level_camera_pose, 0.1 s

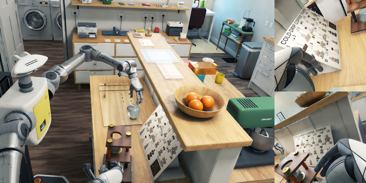R -57 798 721, -27 50 82, 95 0 31, 19, tips 16 33 134, 25 69 135, 6 68 135, -11 69 131. L 58 898 1427, -1 100 -1, -61 0 79, 72, tips 11 -7 134, 26 -95 136, 7 -96 135, -11 -43 72. Base. Camera 1888, 4 50 86, 100 -8 0
R486699430473550582595500531019t500500500i500500500m500500500r500500500 L514725607499600499439500579072t500500500i500500500m500500500r500500500 B500500500

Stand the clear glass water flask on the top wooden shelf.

L515730612500600500435500576073
